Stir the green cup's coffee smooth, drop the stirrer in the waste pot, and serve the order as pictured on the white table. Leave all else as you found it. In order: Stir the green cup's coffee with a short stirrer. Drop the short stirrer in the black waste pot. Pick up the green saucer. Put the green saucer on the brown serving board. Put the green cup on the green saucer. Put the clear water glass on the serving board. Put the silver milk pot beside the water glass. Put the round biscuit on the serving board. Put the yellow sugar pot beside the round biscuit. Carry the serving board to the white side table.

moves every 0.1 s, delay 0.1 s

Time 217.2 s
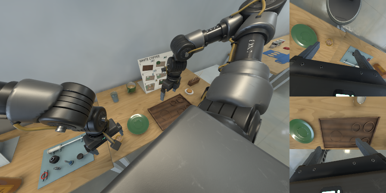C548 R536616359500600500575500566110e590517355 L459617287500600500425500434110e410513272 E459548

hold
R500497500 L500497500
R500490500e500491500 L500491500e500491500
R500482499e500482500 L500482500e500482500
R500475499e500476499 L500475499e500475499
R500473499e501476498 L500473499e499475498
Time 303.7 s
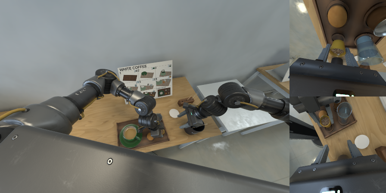C554 R551644307458591501502500600060e635574284 L527664298542591500498500600046e451590338 E511554

Le505502498
L499500500
hold
hold
L500505499
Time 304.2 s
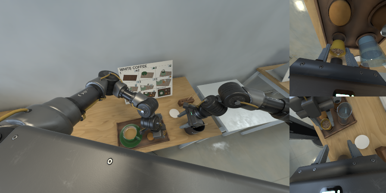C554 R551643307458591501502500600060e636574283 L528665298542591502497499600046e452590337 E511554

L499510499
L499515499
L499515500
L499512500
L500507500
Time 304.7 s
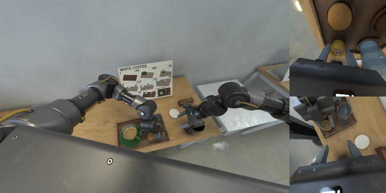C554 R551643307458591501502500600060e636574283 L528671297542591502497499600046e450595335 E511554

L500503500
L500501499500500500512
hold
hold
hold
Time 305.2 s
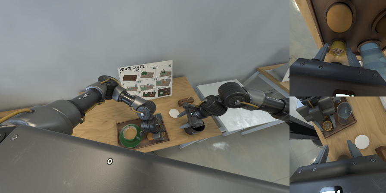C554 R551643307458591501502500600060e636574283 L528672297542591502497499600058e450596335 E511554

hold
hold
R498501506500496499460 L500495500
R496503514500490498460 L499489500
R493506526500481496460 L494482502500503500500
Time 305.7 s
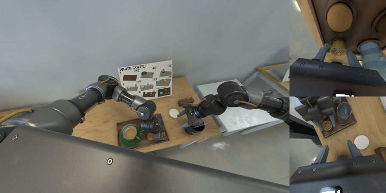C554 R551644310459591499496500600050e633574287 L527670297542591502497499600058e450595336 E511554

R491509537501473494468e463489541 L486477506499507501500e491476513
R489509544502468493500e453478549 L472478511500514502500e476471516
R488510548503466493500e446475548 L460481515500521503460
R488510548504465493500e441473544 L451485517500526504500
R489510543505466494500e440475538 L448486519501527504500
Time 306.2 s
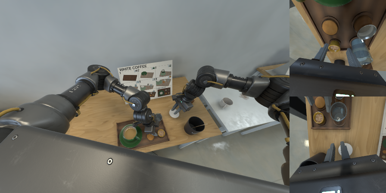C554 R545649333477596482440500580018e610564308 L510659303536593489529500596040e437581342 E511554

R490510528506465494500 L446486519502528504500
R491512508506465495500 L447486519502529504500
R491515482507465496500 L447487519502529504500
R491516463507466497500 L447488518502528504500
R490516453508466497500 L448493511502527504500
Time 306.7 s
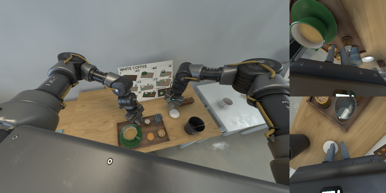C554 R541656331493598484407500537018e593560316 L486654312524595479568499574018e414568343 E511554

R488515451508466498500 L448500503503526503500e471485494
R488515453507466499500 L449511492503525503500
R488514456506469500500e487509503 L450517483503524502500
R491511467505476501500e488508502 L452521478503522502500
R494507478503485501500e490504502 L457520479503520502500
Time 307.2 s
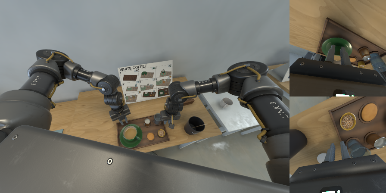C554 R535663309501600495401500483018e588564317 L460659308510597477592499539018e400567339 E511554

R498503490501493500500e497502501 L467515483502516501500
R500501497 L479510489502511501500
L490505495
R500500500500500500500
hold
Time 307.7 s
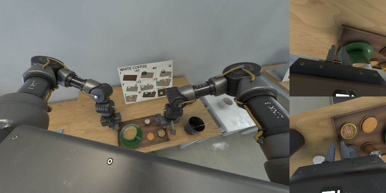C554 R534664307501600496403500477018e586565318 L450663303505597478597500523018e395570336 E511554

hold
R500505500 L500504500
R501510500 L500509501
R501516500 L500515501
R500518500 L500518500
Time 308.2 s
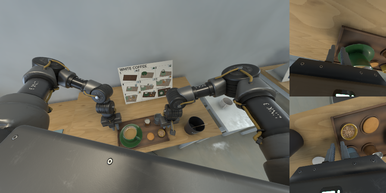C554 R535667307501600496403500477018e586568317 L450667303505597478597500523018e395572335 E511554

R500519500 L500518500
R500516499 L500516500
R500513499 L500512500
R500508500 L500509499
R500504500
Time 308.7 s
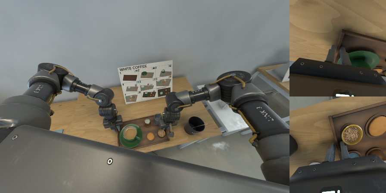C554 R534675307501600496403500477018e585574316 L450674303505597478597500523018e395578334 E511554

hold
hold
R500500500500500500482 L500500500500500500481
hold
hold
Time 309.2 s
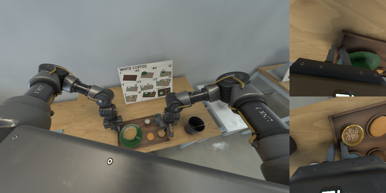C554 R535675307501600496403500477008e585574316 L450675303505597478597500523018e395578334 E511554

hold
hold
hold
hold
R500499500 L500499500
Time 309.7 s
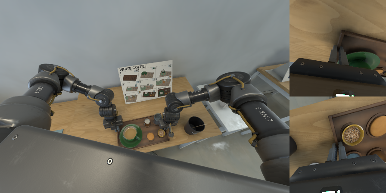C554 R534675307501600496403500477008e585574316 L450675303505597478597500523008e395578334 E511554

R500497500 L500497500
R500492500 L500492500
R500486499 L500486500
R500481499 L500482499
R500478499 L500480499
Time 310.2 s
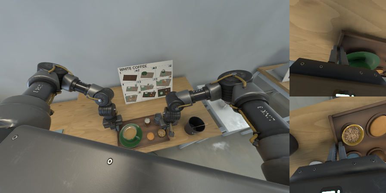C554 R534671307501600496403500477008e586571316 L450671303505598478597500523008e395575334 E511554

R500482499 L500482499
R500487500 L500487500
L500493500
Le501496501
R500498499
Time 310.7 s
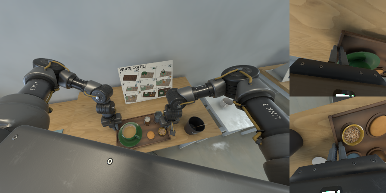C554 R534666307501600496403500477008e586568317 L450666303505598478597500523008e395572335 E511554

hold
hold
hold
hold
B495500494
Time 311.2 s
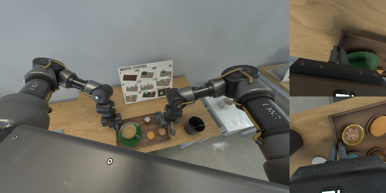C554 R534666307501600496403500477008e586568317 L450666303505598478597500523008e395572335 E511554

B485500485
B474501473
R501496495 L501496496500500500500 B464501462
B455502453
B446503445
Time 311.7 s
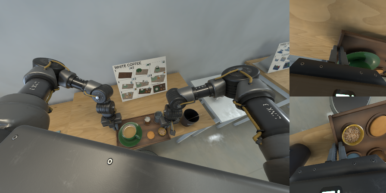C554 R534666307501600496403500478008e586568316 L450666303505597478597500522008e395572335 E511554

R501497498 B440503438
B435504435
L499498499 B431504430
B429505428
R500497497 B431505430
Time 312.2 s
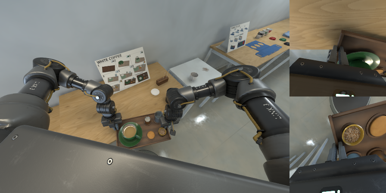C554 R535666307501600496403500478008e586568317 L450666303505597478597500522008e395572336 E511554

B432505430
B436504436
B441503442
B449503449
B457502456
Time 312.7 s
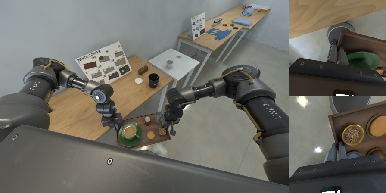C554 R535666307501600496403500478008e587568318 L450666304505598478597500522008e395572336 E511554

B467502466
R500499502 B477501478
R499499502 L499499501 B488501489
R498499502499499500500 L498499501
R498498502
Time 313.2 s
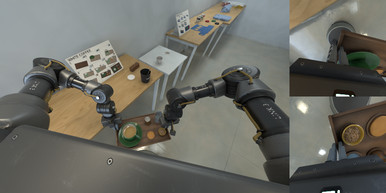C554 R534666307501600496403500477008e586568318 L450666303505598478597500523008e395572336 E511554

hold
hold
hold
hold
hold
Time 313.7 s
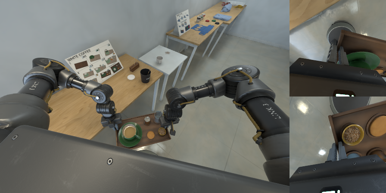C554 R534666307501600496403500477008e586568317 L450666303505597478597500523008e394572336 E511554

hold
B501500499
B506500494
B514500485
B524499473
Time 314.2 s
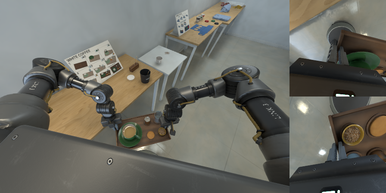C554 R535666308501600496403500477008e586568318 L450666304505598479597500523008e394572335 E511554

B534499460
R503499503 L503499504 B544498451
R503499502 B552497443
B558496435
B563495432
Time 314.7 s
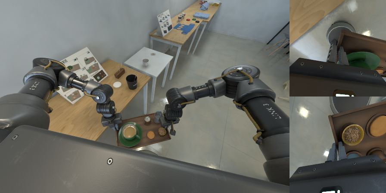C554 R535666307501600496403500477008e587568317 L451666303505597478597500523008e395572335 E511554

B568495428
B571494426
B572494425
R502498499 B571494427
B570494429
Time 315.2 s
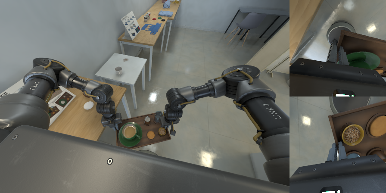C554 R535666307501600496403500477008e587568316 L451666303505597478597500522008e395572335 E511554

B566495433
B563495438
B557496444
B549497452
B541498461
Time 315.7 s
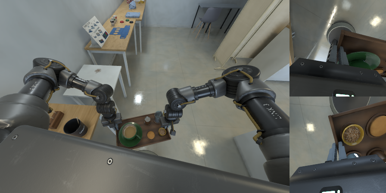C554 R535666306501600495403500477008e585568315 L450666303505597478597500522008e392572330 E511554

B531498469
R499496496 B522498478
B512499489
R498497498 L498497497 B506499497
B507499499
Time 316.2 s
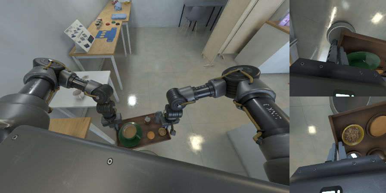C554 R534666307501600496403500477008e586568316 L450666303505597478597500523008e394572335 E511554

B514499498
B523499499
B532499502
R502499503 B539499505
B546500506
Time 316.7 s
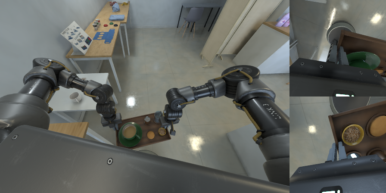C554 R534666307501600496403500477008e586568315 L450666303505597478597500523008e394572333 E511554

B552500506
B558500505
B564500504
B568501505
B571501505
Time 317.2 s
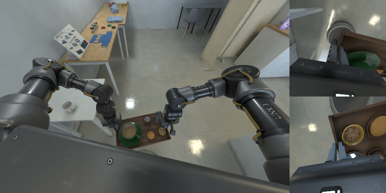C554 R534666307501600496403500477008e586568317 L450666303505597478597500523008e395572336 E511554

B572501504
B573501502
B575501502
B573501501
B573501500
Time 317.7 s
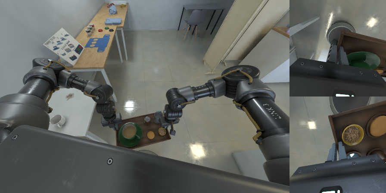C554 R535666307501600496403500477008e587568317 L450666303505597478597500523008e395572335 E511554

B570501500
B566501499
B561501498
B556500498
B549500498
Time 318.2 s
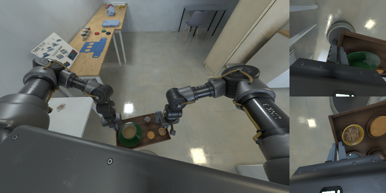C554 R535666307501600496403500477008e586568314 L450666303505597478597500523008e394572332 E511554

B543500499
B535501500
B528501500
B520500498
B512500497
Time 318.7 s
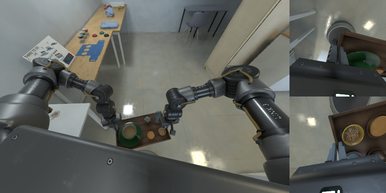C554 R535666307501600495403500477008e586568316 L450666303505597478597500523008e395572334 E511554

B505500500
B503500506
B507501513
B512501521
B517501528
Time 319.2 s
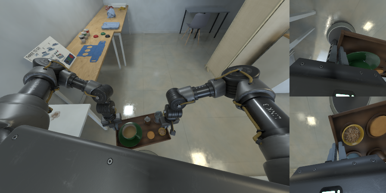C554 R534666307501600496403500477008e586568318 L450666304505598478597500523008e395572337 E511554

R499499503 L499499502 B521501535
B526501543
B529502548
B533502555
B536502560
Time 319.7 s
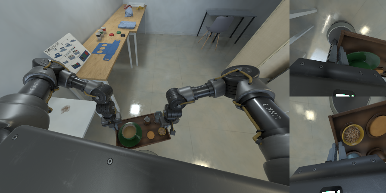C554 R534666307501600496403500477008e586568318 L450666303505597478597500523008e394572336 E511554

B540503565
B543503571
B546503575
B546504577
B548504582
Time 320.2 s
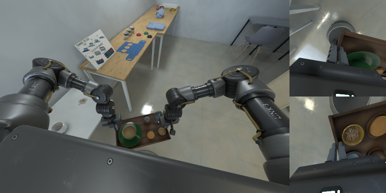C554 R534666307501600496403500477008e586568317 L450666303505597478597500523008e394572335 E511554

B550504584
B552504584
R499498500 L499498500 B551505586
R499498500 B551505586
B551505584
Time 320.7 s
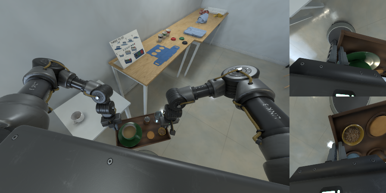C554 R534666307501600496403500477008e588568311 L450666303505597478597500523008e397572335 E511554

B551504583
B549504581
B548504581
B545504577
B543504572
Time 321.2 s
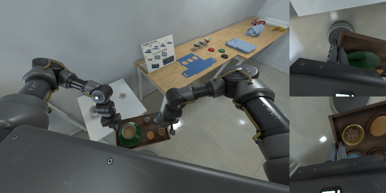C554 R534666307501600495403500477008e588568312 L450666303505597478597500523008e397572335 E511554

B541504567
B537503560
B534503553
R501497498 B531502547
R501497498 L501497499 B526502541
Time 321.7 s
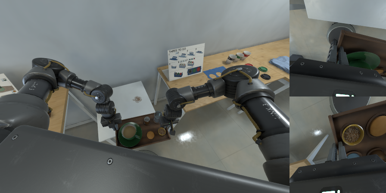C554 R534666307501600496403500477008e586568317 L450666303505597478597500523008e394572335 E511554

B522502533
B518501528
B514501519
B509501514
R502497498 L502497499 B505501508
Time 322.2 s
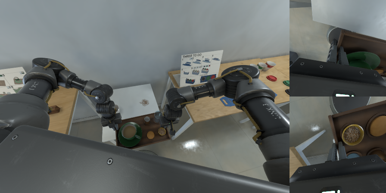C554 R534666307501600495403500477008e587568317 L450666303505597478597500523008e395572335 E511554

hold
hold
hold
L499498499
hold
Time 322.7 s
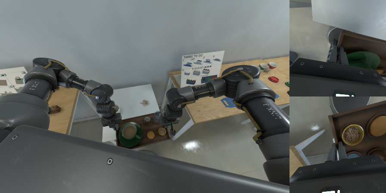C554 R535666307501600496403500477008e587568317 L450666303505597478597500523008e395572335 E511554

hold
R500498499
hold
hold
hold
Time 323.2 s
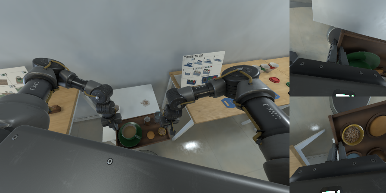C554 R534666307501600496403500477008e586568317 L450666303505597478597500523008e394572335 E511554

R500500502 L500501503 B500500500
R500504506 L500504507
R500510513500500500500 L500510514
R500516520 L500516521
R501523526 L501523529500500500500
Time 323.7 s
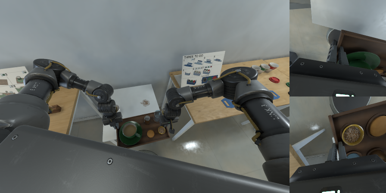C554 R534671312501600496403500477008e586571317 L450670308505597478598500522008e394574335 E511554

R501527530500501500500 L501527533
R501529532 L501529536500500500500
R501530532 L500530535501500500500
R500531531 L500531533
R500532529500501500500 L500532531501500500500
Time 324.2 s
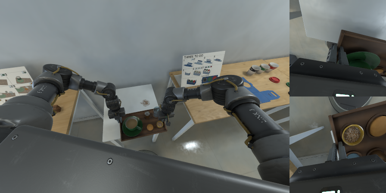C554 R535687328501600496402500478008e580580315 L450686325505597478598500521008e399581335 E511554

R501534528 L500533531e522516503
R501533528 L500532531e526516504
R501528525 L500528527501500501500
R500523521e474524491 L500523523
R500515514e480519492 L500515515
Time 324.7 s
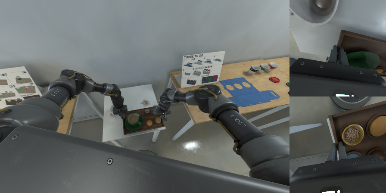C554 R535704341501600495402500479008e567592311 L451703340505597478598500520008e411589335 E511554

R500508507e486511495 L500508509
R500502503e493502498
R500499499500500500500e497501501 L500499501500500500500
Re500499502
hold
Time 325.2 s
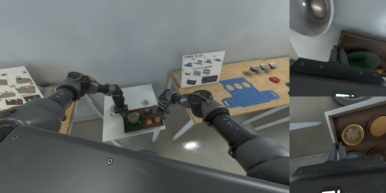C554 R535707343501600496402500480008e563596310 L451706342504597478598500519008e414591335 E511554

L500497499
hold
hold
hold
hold
